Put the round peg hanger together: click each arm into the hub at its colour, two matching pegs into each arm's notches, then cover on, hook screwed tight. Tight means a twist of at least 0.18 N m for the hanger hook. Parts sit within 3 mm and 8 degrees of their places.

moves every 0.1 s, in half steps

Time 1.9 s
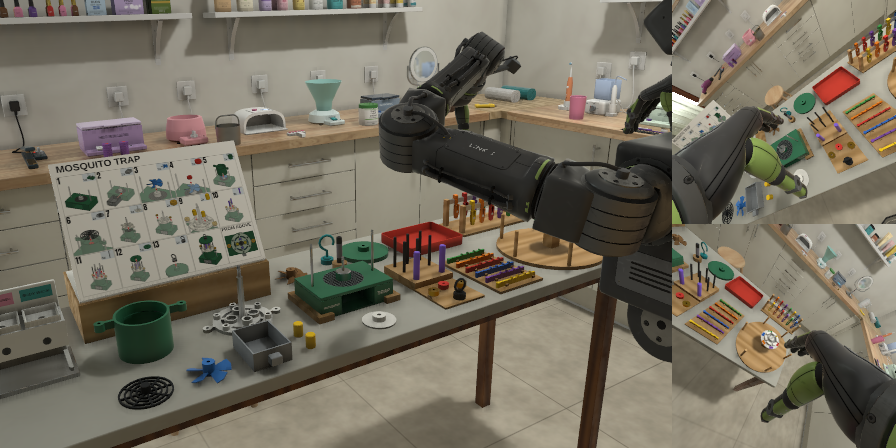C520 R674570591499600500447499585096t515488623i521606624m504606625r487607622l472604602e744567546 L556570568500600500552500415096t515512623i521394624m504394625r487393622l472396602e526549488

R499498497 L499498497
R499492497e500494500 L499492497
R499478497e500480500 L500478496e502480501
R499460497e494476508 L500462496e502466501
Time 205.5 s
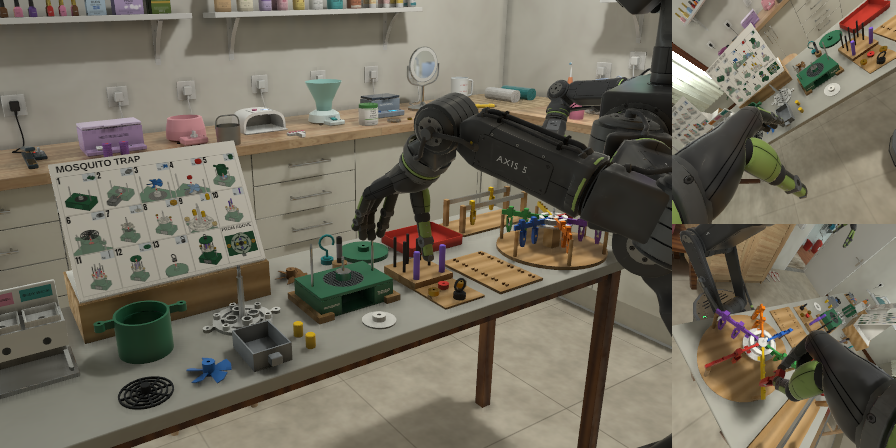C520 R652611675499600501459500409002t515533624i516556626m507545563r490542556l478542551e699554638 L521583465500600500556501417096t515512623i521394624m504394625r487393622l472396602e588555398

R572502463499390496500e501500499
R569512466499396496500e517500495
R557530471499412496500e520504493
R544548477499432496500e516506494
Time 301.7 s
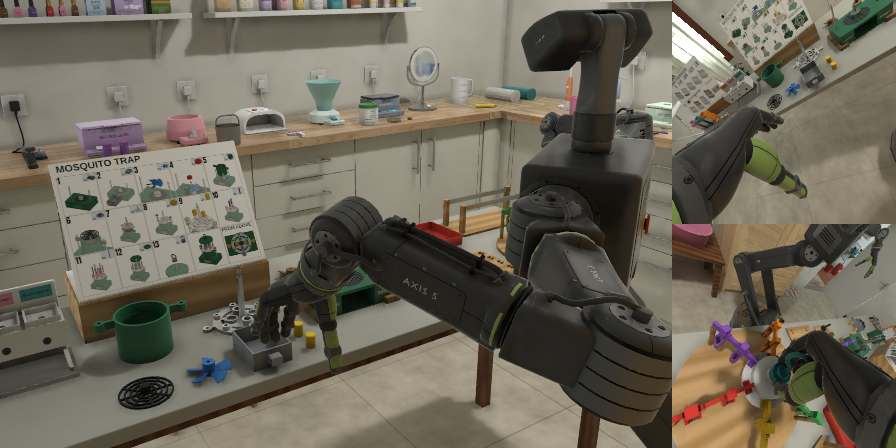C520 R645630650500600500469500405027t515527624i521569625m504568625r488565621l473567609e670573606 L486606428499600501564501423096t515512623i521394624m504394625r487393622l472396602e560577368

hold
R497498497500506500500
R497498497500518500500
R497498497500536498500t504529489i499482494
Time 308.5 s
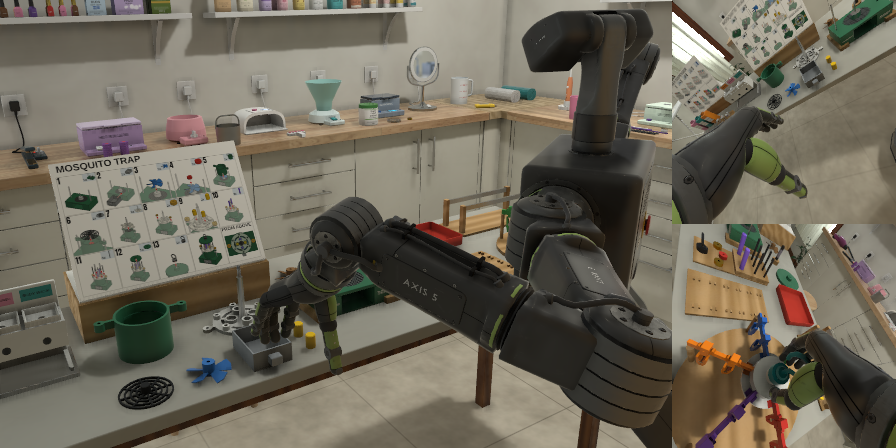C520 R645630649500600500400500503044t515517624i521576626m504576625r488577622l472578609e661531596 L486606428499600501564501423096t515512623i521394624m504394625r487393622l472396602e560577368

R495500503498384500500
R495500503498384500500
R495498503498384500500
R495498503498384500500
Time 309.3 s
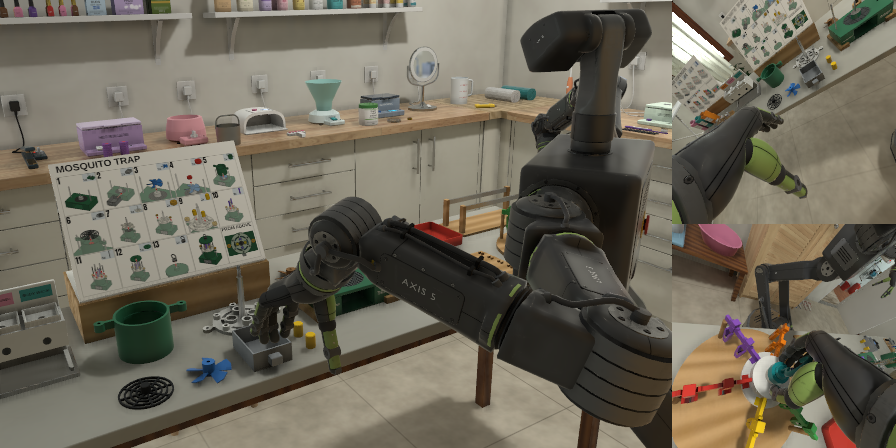C520 R645630650500600500491500400034t515523624i521572626m504571625r488571622l472573609e652548611 L485606428500600501564501423096t515512623i521394624m504394625r487393622l472396602e560577368

R498498502500472500500t500504500i500495500m500497500r500497500
R498498502500490500500t500501500i500496499m500499500r500494500l500495500
Rt501514497i500489498m500494499l500494500
Rt502526492i500483496m500491498
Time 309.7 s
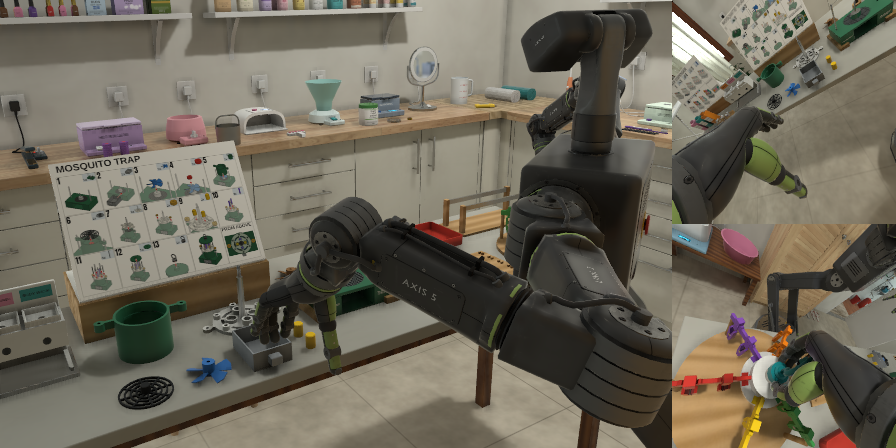C520 R645630650500600500500500400029t515526624i521571626m504569625r488564622l472567609e651548612 L486606428499600501564501423096t515512623i521394624m504394625r487393622l472396602e560577368

R498498500500500498500t503532488i499479494m500491497
R498498500t503530489
Rt503530488i499478493m501490497r500499500l500498500
Ri499477493
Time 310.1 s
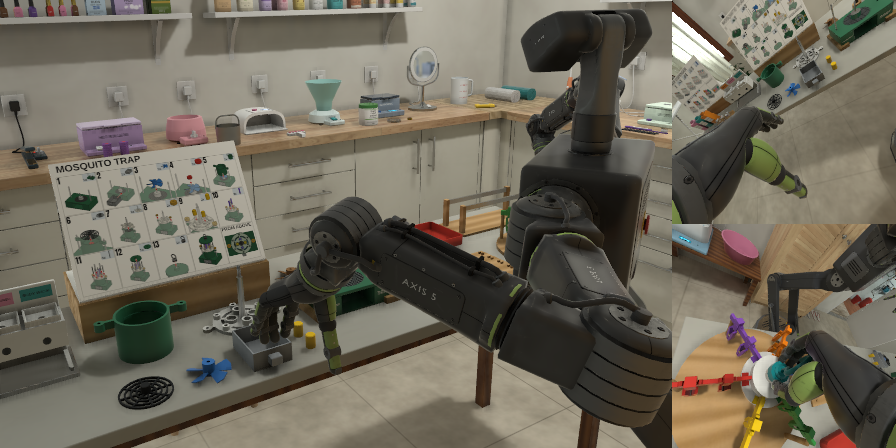C520 R645630650501600500500500400027t515528624i522571626m504568625r488563622l472565609e650548612 L485606428500600501564501423096t515512623i521394624m504394625r487393622l472396602e560577368

Rt503527490i499479494m501491497
Rt502520494i499483496m500493498
hold
Rt502520494
R498498500t502519494i499484496
Rt502518494m500494498
R498498500500502500500i499485496
R498498500500512500500t502520494i499484496
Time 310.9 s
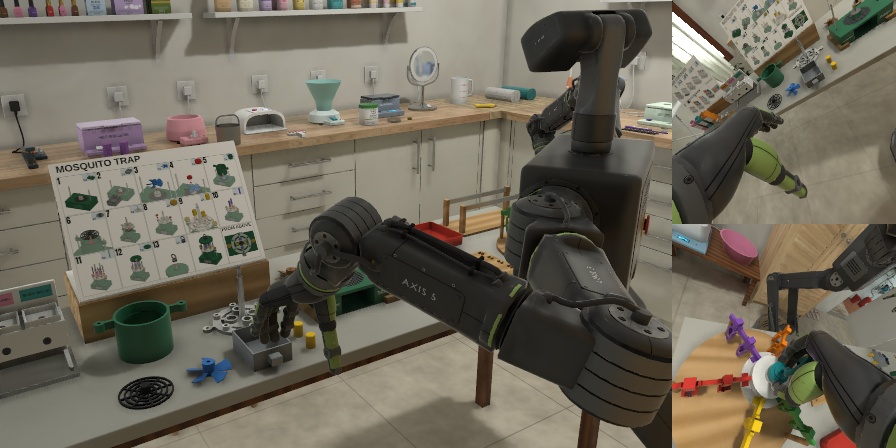C520 R645630650500600500498500400028t515527624i522570626m503568625r488562622l472564609e650548612 L485606428500600501564501423096t515512623i521394624m504394625r487393622l472396602e560577368

R498498500500528500500t502522493m501494498
R498498500502552500500i499483495
R500498498502576500500
R500498498502596500500t504522493
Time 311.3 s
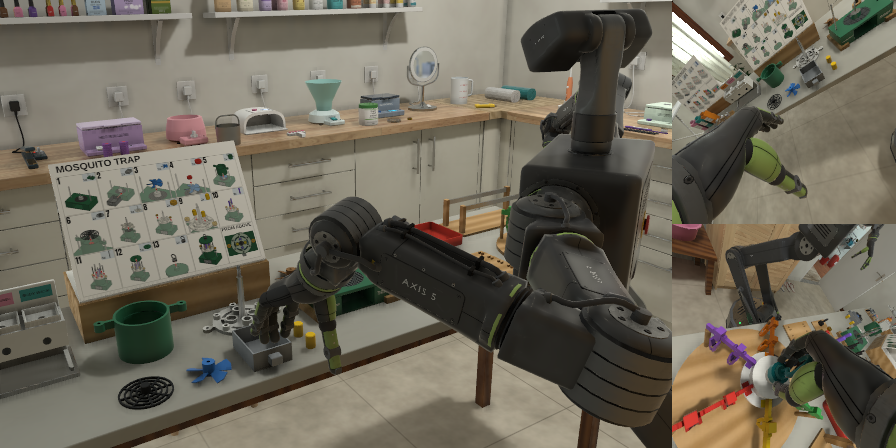C520 R645630650500600500455500411027t513527624i522569626m504567625r488562622l472564609e654548610 L486606428500600501564501423096t515512623i521394624m504394625r487393622l472396602e560577368

R498498498502608500500t506524492e522466474
R498498498502614500500t507527491i498482495m500493498
R498498498502616500500t507530489i498480494m500492498
R497498497502618500500t507532488i498479494
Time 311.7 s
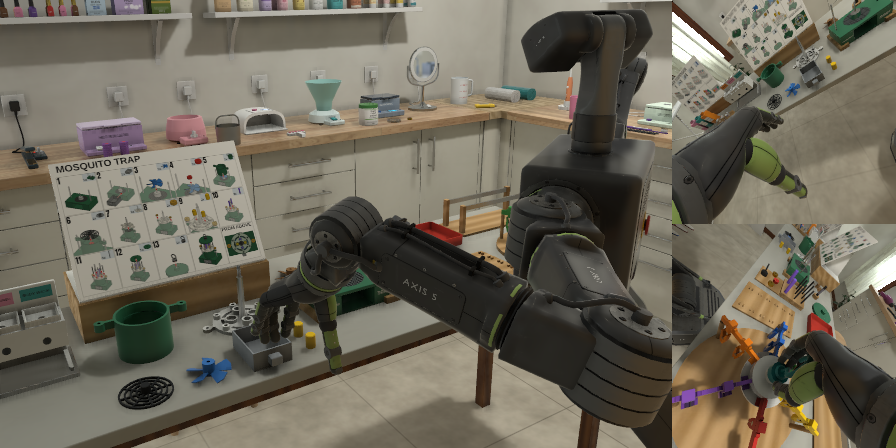C520 R645630650500600500403500476026t514527624i521569626m504567625r488562622l472564609e659539603 L486606428499600501564501423096t515512623i521394624m504394625r487393622l472396602e560577368

R497498497502618500500t506531488
R497498497502616500500t506529489i499481494m501494497
R497498497502616500500t506526491i499482495m501494498e501444447
R494498499502614500500t506523492i499484495m501495498
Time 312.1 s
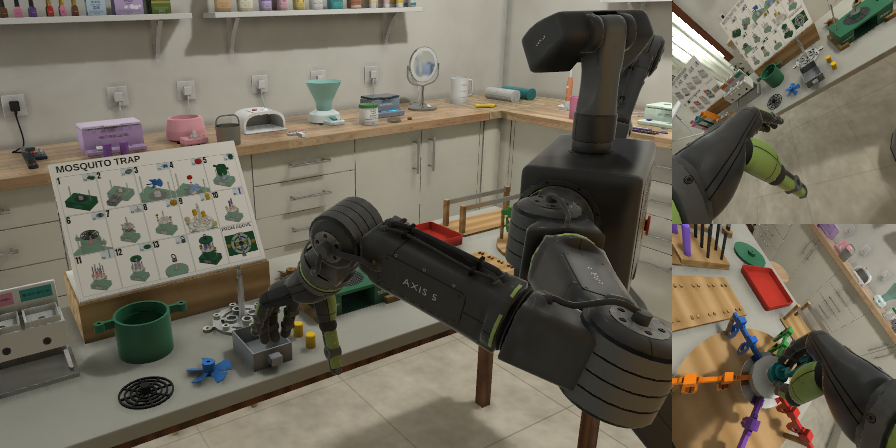C520 R645630650500600500419500559027t514527624i521570626m504567625r488562622l472564609e661527592 L486606428499600501564501423096t515512623i521394624m504394625r487393622l472396602e560577368

R494498499502610500500t505521494
R494498499502600500500t505520494i499485496m500496499
R495498497498588498500i499486496e577526447
R495498497498584498500e564538469
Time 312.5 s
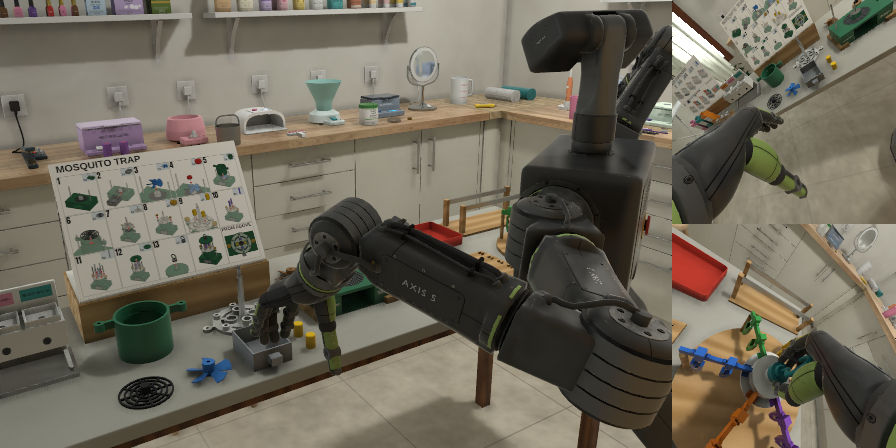C520 R645630649500600499480501598027t515527624i521571626m503567625r488562622l472564609e671526580 L486606428500600501564501423096t515512623i521394624m504394625r487393622l472396602e560577368

R494500501500590498500t505522493i499483495m501495498e540540496
R491498502502598498500t505526491i499479494m501493497
R491498502502606498500t505529489i499478493m501492497
R493498505502610498500t505530488
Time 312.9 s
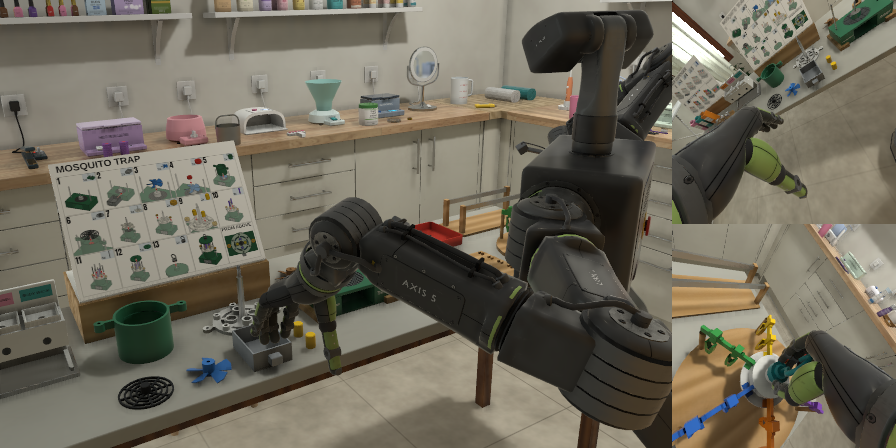C520 R645630649499600500553500585026t515528624i521570626m504567625r488562622l472564609e676534584 L485606428500600501564501423096t515512623i521394624m504394625r487393622l472396602e559578368

R495498505500614498500e463538574
R495498505500614498500t505529489
R495498505500614498500
R497498505500616498500t505527490i499480494
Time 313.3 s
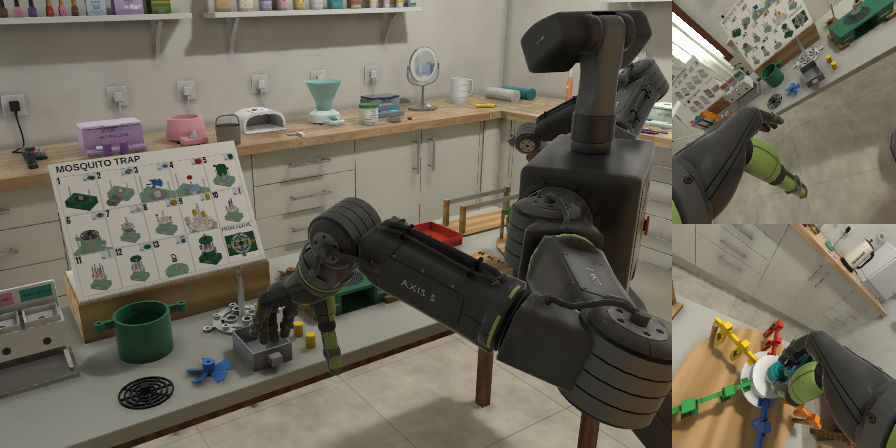C520 R644631650500600500599500515026t515528624i521570626m504567625r488562622l472564609e669544599 L485607428500600501564501423096t515512623i521394624m504394625r487393622l472396602e560578368

R497498503500606498500t505525491m500493497
R497498503500590498500t504521493i499484496m500495498
R497496503500568500500t501509498i500493499m500498500
R500496502502544500500t500499500i500501500m500501500r500501500l500501500e487508512
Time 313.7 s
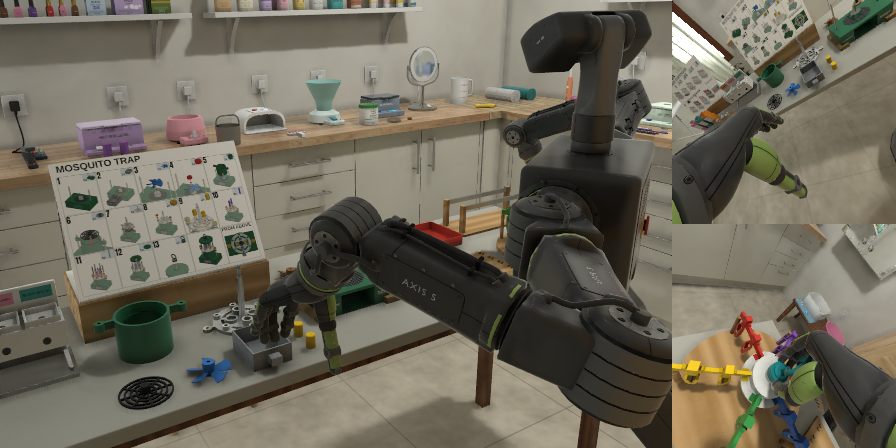C520 R644631650500600500590500456028t514527624i521571626m503568625r488562622l472564609e665555607 L486606428499600501564501423096t515512623i521394624m504394625r487393622l472396602e560578368

R500498502502522500500t500497500i500502500m501503500r500503500l500503500
R498498502500508498500t501496500i500505500m501505500r500505500l500505500
R498498502t501491500i500508500m500509500r500512500l500513500
Ri500504499m500506500r500511500l500512500
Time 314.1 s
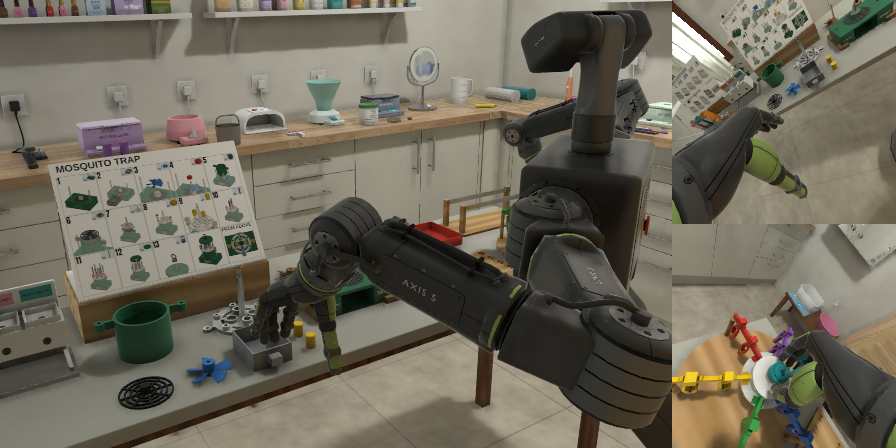C520 R645630650501600500586500450042t515520624i521577626m504575625r488571622l472574609e664555607 L485606428500600501564501423096t515512623i521394624m504394625r487393622l472396602e560578368

Rt500495500i500501499r500508500
Rt500499500
R498498500500494500500i500499500
R498498500500482500500
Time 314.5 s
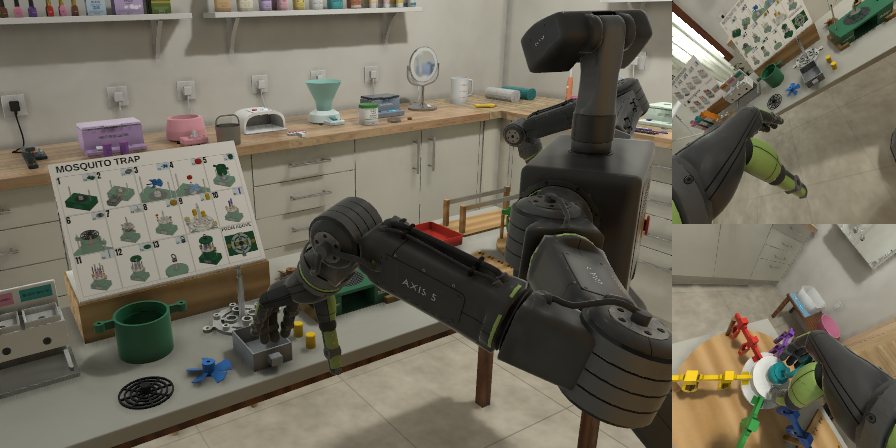C520 R645630650501600500588499453045t515517624i521577625m504576625r488576622l472579609e664555607 L486606428500600501564501423096t515512623i521394624m504394625r487393622l472396602e560578368

R498498500500464500500
R498498500500442500500
R498498500500418500500
R498498500500400500500
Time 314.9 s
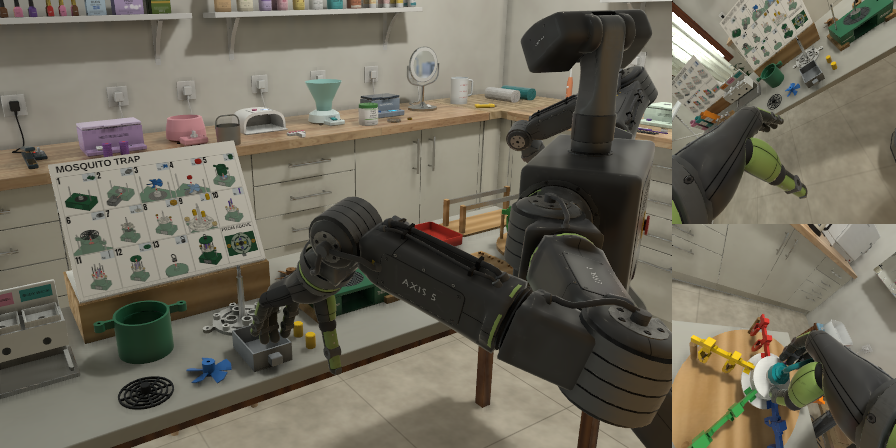C520 R645631650500600501600500501045t515517624i521576625m504576625r488576622l472579609e665548603 L485606428500600501564501423096t515512623i521394624m504394625r487393622l472396602e560577368

R498498500498388500500
R498498500498384500500
R498498498498384500500
R498498498498384500500
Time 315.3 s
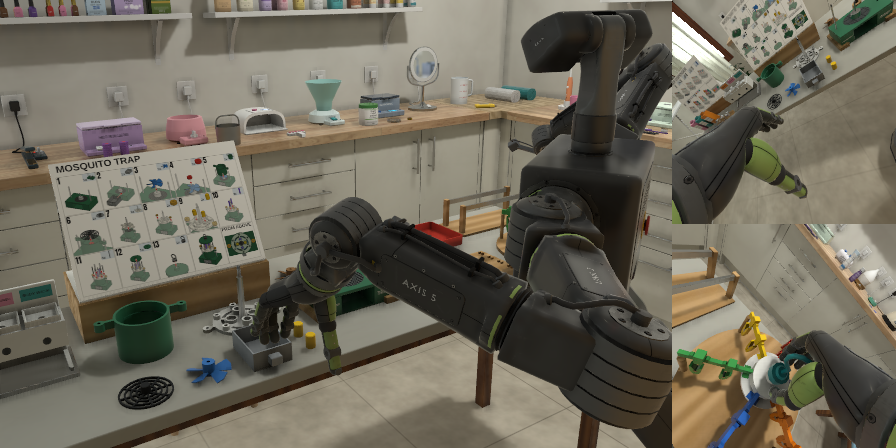C520 R644630650501600500564500577045t515517624i521576625m504576625r488576622l472579609e671536591 L486606428500600501564501423096t515512623i521394624m504394625r487393622l472396602e560577368

R498498500500386502500e527462434
R500498502500390502500
R500498502500394500500
R500498502500400500500
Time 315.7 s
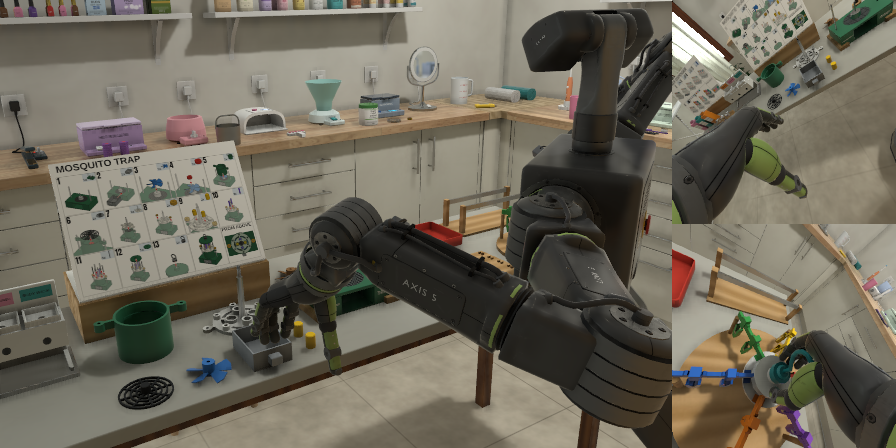C520 R644631649500600500487500599045t515517624i521576625m504576625r488576622l472579609e674528580 L486606428499600501564501423096t515512623i521394624m504394625r487393622l472396602e560577368

R501498504500404500500
R501496506500402500500
R501498506500392500500
R501500504498386502500
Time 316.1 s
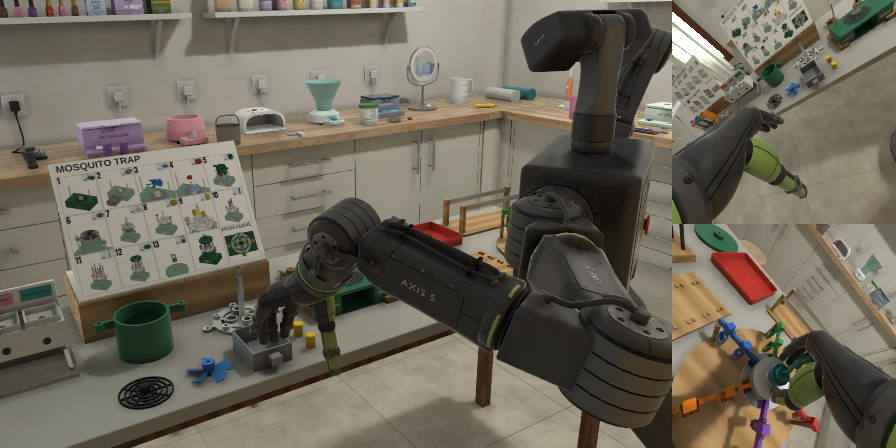C520 R644630649501600501421500561045t515517624i521576625m504576625r488576622l472579609e663524587 L485607428500600501564501423096t515512623i521394624m504394625r487393622l472396602e560577368

R502500502498384502500
R500500502498384500500
R497500503498384500500
R497500503498384500500
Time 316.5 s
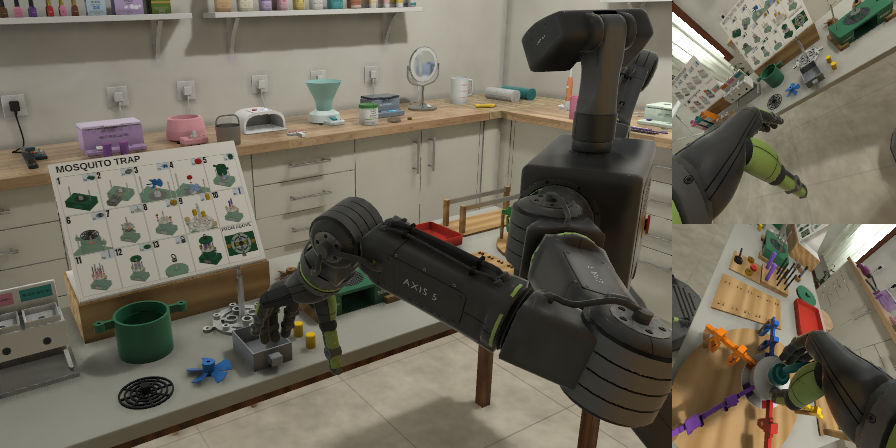C520 R645630649500600501402500478045t515517624i521576625m504576625r488576622l472579609e662535599 L486606428499600501564501423096t515512623i521394624m504394625r487393622l472396602e560577368

R497500503498384500500
R497500503498394500500
R495498503498406500500t500501500i500499500m500499500r500499500l500498500
R495498503498428500500t500512500i500489500m500488500r500489500l500489500
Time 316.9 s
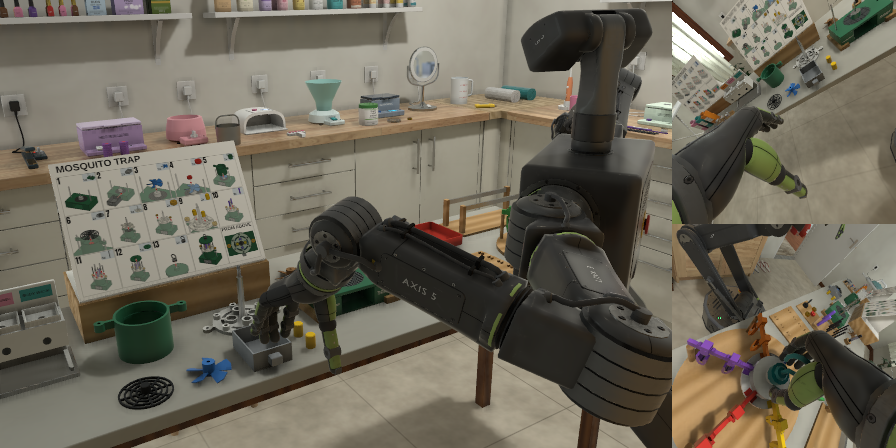C520 R645630650500600500444500417043t515518624i521575625m504576625r488576622l472577609e658547607 L486606428500600501564501423096t515512623i521394624m504394625r487393622l472396602e560577368

R496498501498452500500t500505500i500498500m500499500r500495500l500495500
R496500501500474500500t501516497i500492499m500496499r500495500l500495500
R498500502500490498500t500501500i500498500m500499500r500495500l500495500
R498498500t501512497i500491498m500493499
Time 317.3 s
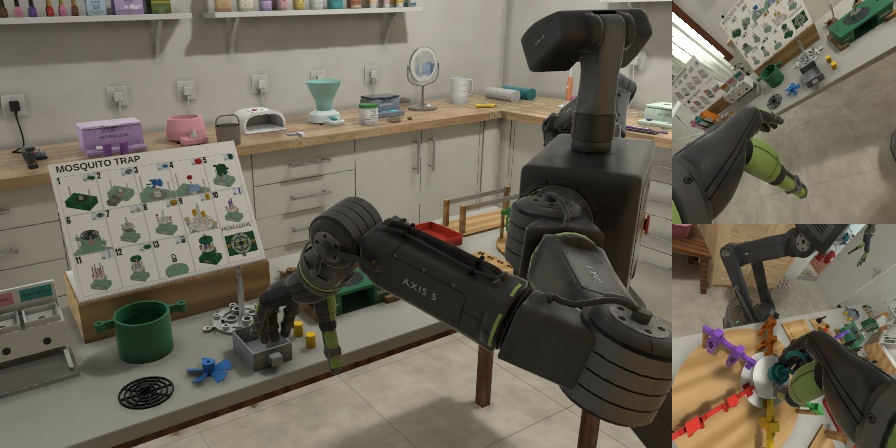C520 R645630650500600500459500409030t515525624i521571626m504570625r488567622l472568609e656549609 L486606428499600501564501423096t515512623i521394624m504394625r487393622l472396602e560577368

R498498500500500500500t502523493i499484496m500491498
Rt503531489i499481495m500491497
Ri499482495
R498498500500504500500t503530488i499480494m501491497r500498500l501498500
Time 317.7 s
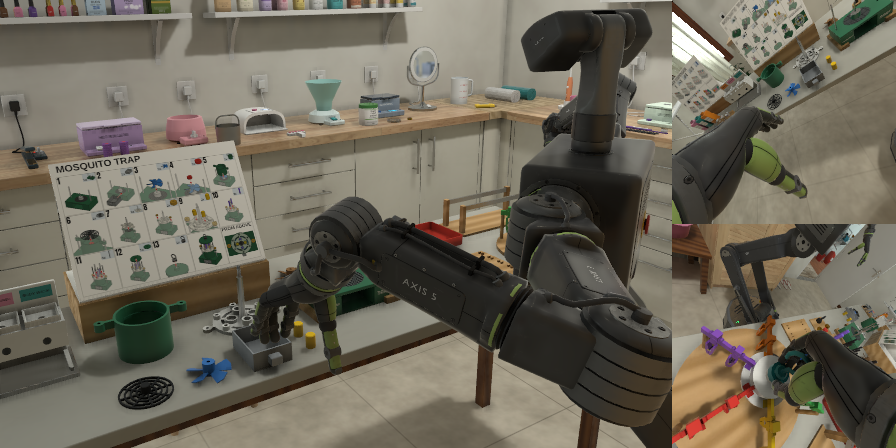C520 R645630650500600500459500409027t515528624i521570625m504568625r488564622l472566609e656549609 L486606428499600501564501423096t515512623i521394624m504394625r487393622l472396602e560577368

R496498499500516500500
R497498497500532500500
R497498497500554500500t504529489m500490497
R497498497502576500500t504526491i500481495m500491497
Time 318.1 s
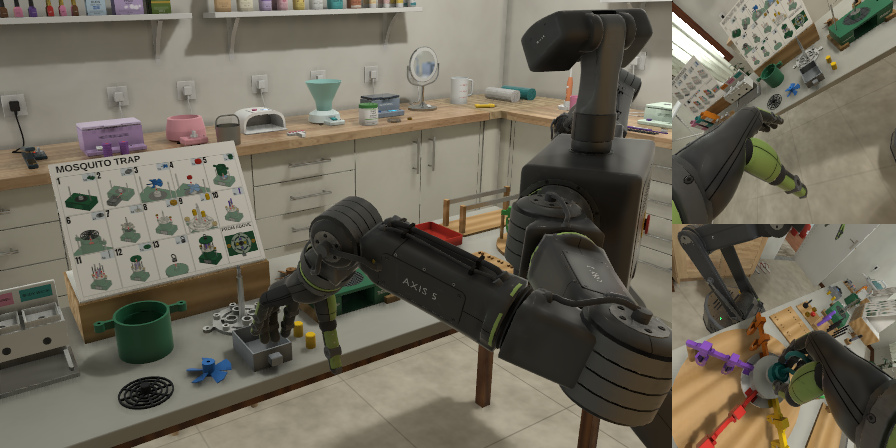C520 R645630650500600500433500426026t514528624i521570625m504568625r488563622l473564609e658547608 L486606428499600501564501423096t515512623i521394624m504394625r487393622l472396602e560577368

R497498497502598500500t505529489i500480494m500490497
R497500497502612500500m501491497
R497500497500616500500t505527491i498482495m501493498
R497498497500618500500t505525491i498483495m501494498
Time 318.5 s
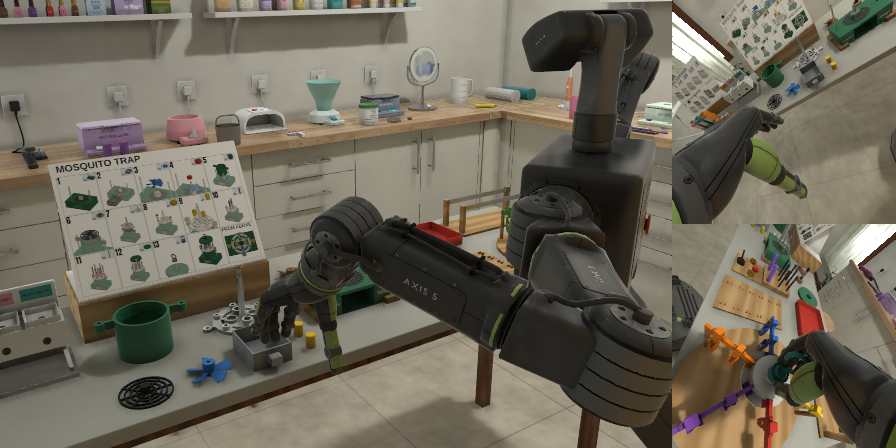C520 R645630650500600500400500498026t514527624i522569625m504567625r488563622l473564609e662537599 L486606428499600501564501423096t515512623i521394624m504394625r487393622l472396602e560577368

R496498499502618500500t505523492i498484496e504438446
R496500499502618500500t505522493i498485496
R496498499502620500500t505521493i498486496m500495498
R496498499502616500500
